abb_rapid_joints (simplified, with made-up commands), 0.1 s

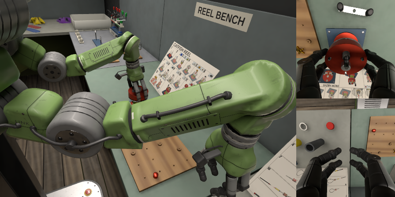R joints 29 -14 83 48 112 157 -7, 449 -399 202, 0 0 -100, 0 100 0, 20, tips 18 -18 146, 18 18 146, -18 18 147, -18 -18 146. L joints -8 -25 62 75 134 126 53, 481 146 109, 18 0 -98, 1 100 0, 88, tips 19 53 147, 18 -51 147, -18 -51 147, -18 52 147. Torso joints 777. Base. Camera 191 -527 588, 38 73 -57, 90 -42 6
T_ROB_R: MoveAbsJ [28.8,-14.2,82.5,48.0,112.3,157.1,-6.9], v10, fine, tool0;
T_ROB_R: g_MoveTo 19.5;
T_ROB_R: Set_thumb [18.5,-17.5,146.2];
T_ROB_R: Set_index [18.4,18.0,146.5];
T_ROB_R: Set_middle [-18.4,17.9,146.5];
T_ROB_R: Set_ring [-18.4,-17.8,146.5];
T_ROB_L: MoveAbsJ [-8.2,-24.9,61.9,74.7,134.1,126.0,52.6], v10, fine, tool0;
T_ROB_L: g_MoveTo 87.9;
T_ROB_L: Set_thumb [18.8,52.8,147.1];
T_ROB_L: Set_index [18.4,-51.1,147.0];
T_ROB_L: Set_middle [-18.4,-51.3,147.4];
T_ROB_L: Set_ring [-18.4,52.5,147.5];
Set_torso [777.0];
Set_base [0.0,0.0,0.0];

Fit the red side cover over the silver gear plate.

T_ROB_R: g_MoveTo 19.2;
T_ROB_R: Set_thumb [18.5,-17.6,146.2];
T_ROB_R: Set_index [18.4,18.1,146.4];
T_ROB_R: Set_middle [-18.4,17.5,146.6];
T_ROB_R: Set_ring [-18.4,-17.3,146.6];
T_ROB_L: MoveAbsJ [-8.2,-25.0,61.2,75.0,134.5,125.3,53.0], v30, fine, tool0;
T_ROB_L: g_MoveTo 72.7;
T_ROB_L: Set_thumb [18.5,38.0,147.1];
T_ROB_L: Set_index [19.4,-28.2,146.6];
T_ROB_L: Set_middle [-17.4,-28.6,146.5];
T_ROB_L: Set_ring [-17.4,27.3,146.5];
Set_base [0.1,0.0,0.0];
